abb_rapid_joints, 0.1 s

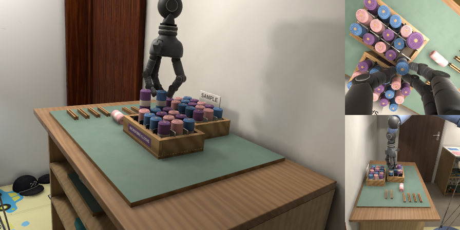R joints 107 18 -116 103 -68 11 35, 725 -8 147, -2 -2 -100, -75 66 0, 20, tips 0 -26 176, 15 24 178, -15 9 178. Torso joints 716. Base. Camera 479 -918 339, 29 92 -28, 96 -28 8
MoveAbsJ [106.7,18.1,-116.1,103.3,-67.5,11.4,35.2], vmax, fine, tool0;
g_MoveTo 19.7;
Set_thumb [0.0,-25.9,175.9];
Set_index [15.2,23.8,178.1];
Set_middle [-15.2,8.8,177.8];
Set_torso [716.3];
Set_base [0.0,0.0,0.0];

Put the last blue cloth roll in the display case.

MoveAbsJ [105.5,17.7,-117.3,103.1,-66.2,9.9,35.3], vmax, fine, tool0;
g_MoveTo 4.7;
Set_thumb [0.0,-20.0,174.2];
Set_index [15.2,16.8,176.1];
Set_middle [-15.2,6.6,177.1];
